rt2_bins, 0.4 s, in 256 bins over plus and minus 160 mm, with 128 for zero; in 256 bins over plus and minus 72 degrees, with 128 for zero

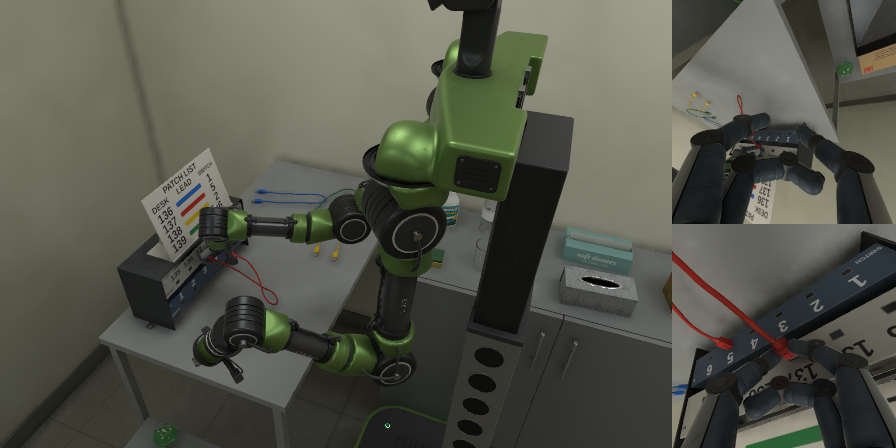R 680 30 1047, 58 -7 -81, 41 89 21, 0, tips 0 -11 145, 12 12 143, -12 -21 97. L 431 344 1107, 35 -50 -79, 57 78 -24, 5, tips 0 21 146, 12 -23 146, -12 22 97. Base. Camera -89 918 1998, 31 -74 -60, -92 -39 0

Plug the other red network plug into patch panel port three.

0 139 128 128 128 128 128 255 128 128 128 128 128 128 128 128 128 128 128 128 128 128 128 246 128 128 128 128 128 128 128 128 128 128 128 128
